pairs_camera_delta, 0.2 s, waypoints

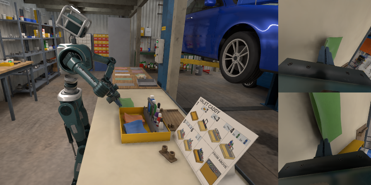R -161 109 1432, 57 74 35, 80 -59 -5, 2. L -197 41 1626, 56 75 36, 81 -59 -5, 2. Base. Camera 588, 4 -95 -31

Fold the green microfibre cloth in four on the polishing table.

R: position x=-3 y=+4 z=+0 rotation rx=+0.1 ry=+0.2 rz=-0.5 grip=-2 | L: position x=-3 y=+5 z=+1 rotation rx=+0.3 ry=+0.2 rz=-0.5 grip=-2 | base forward=+0 left=+0 turn_left=+0.0
